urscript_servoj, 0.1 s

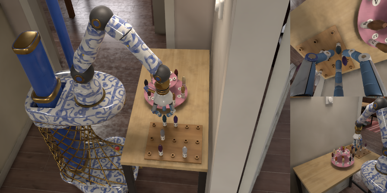R joints 1 21 -14 117 8 43 -53, 450 -84 936, 0 0 -100, 83 56 0, 26, tips 0 -21 147, 18 10 146, -18 11 147. Torso joints 540. Base. Camera 601 -1028 2070, -16 67 -73, 99 15 -9
servoj([0.0104, 0.3726, -0.2412, 2.0381, 0.1351, 0.7465, -0.9278])
rq_move(208)
set_thumb([0.000, -0.021, 0.147])
set_index([0.018, 0.010, 0.146])
set_middle([-0.018, 0.011, 0.147])
set_torso([0.540])
set_base([0.000, 0.000, 0.0000])

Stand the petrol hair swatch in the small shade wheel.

servoj([0.0109, 0.3821, -0.2385, 2.0444, 0.1376, 0.7277, -0.9272])
set_thumb([0.000, -0.021, 0.146])
set_base([0.000, 0.000, 0.0001])
